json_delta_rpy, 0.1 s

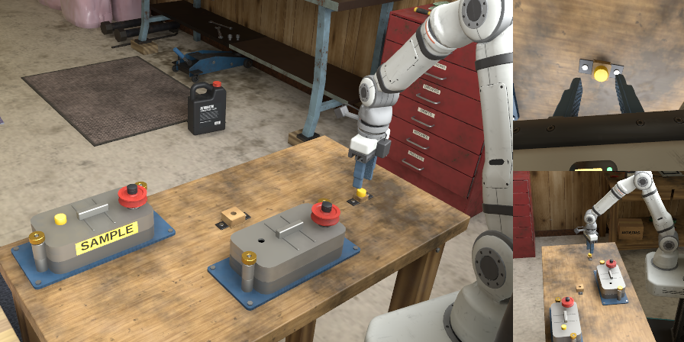R 521 -25 61, 0 0 -100, 49 -87 0, 43. Base. Camera -397 703 746, 77 -37 -51, -40 -91 6

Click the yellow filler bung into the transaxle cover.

{"arm": {"position": {"x": 0.1, "y": 0.0, "z": -0.7}}}
